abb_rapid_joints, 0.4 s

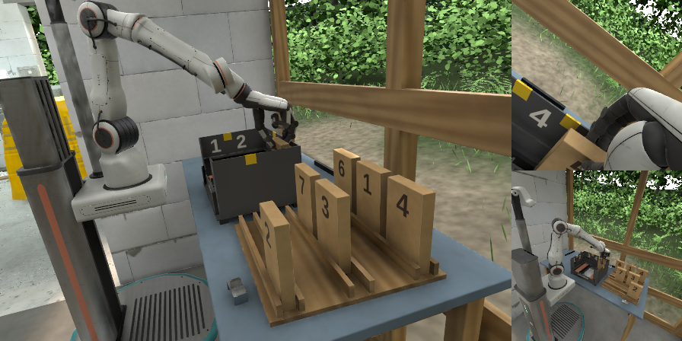R joints 32 2 122 53 32 -90, 588 -190 223, 18 2 -98, 98 2 18, 24, tips 22 43 176, 34 88 178, 9 88 178, -14 60 80, -31 60 73. Torso joints 470. Base. Camera 272 -1166 475, 21 92 -32, 96 -26 -11
MoveAbsJ [31.8,1.9,122.0,53.1,32.3,-90.2], vmax, fine, tool0;
g_MoveTo 24.0;
Set_thumb [21.8,42.9,176.5];
Set_index [33.9,88.4,178.1];
Set_middle [8.8,88.1,177.9];
Set_ring [-14.5,59.9,79.7];
Set_little [-31.3,59.5,72.6];
Set_torso [470.3];
Set_base [0.0,0.0,0.0];

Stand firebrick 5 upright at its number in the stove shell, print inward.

MoveAbsJ [32.0,2.3,122.3,54.7,32.0,-92.0], vmax, fine, tool0;
g_MoveTo 9.0;
Set_thumb [25.2,75.5,165.1];
Set_index [31.4,73.1,171.9];
Set_middle [7.9,73.1,170.1];
Set_ring [-14.8,60.3,79.3];
Set_little [-30.8,59.5,72.6];
